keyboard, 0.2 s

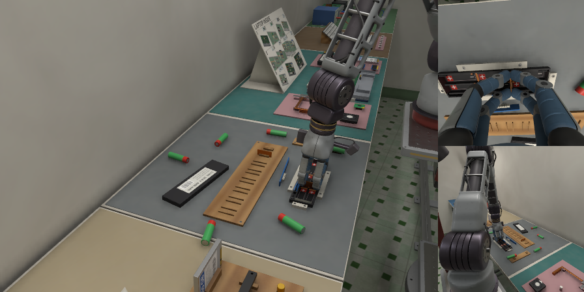R 230 556 810, -6 100 3, -43 1 -90, 0, tips 18 -7 146, 18 5 146, -18 6 146, -18 -6 146. Base. Camera 583, 0 49 87, 100 0 0

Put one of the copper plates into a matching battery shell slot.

> a1 f1 k1 l2
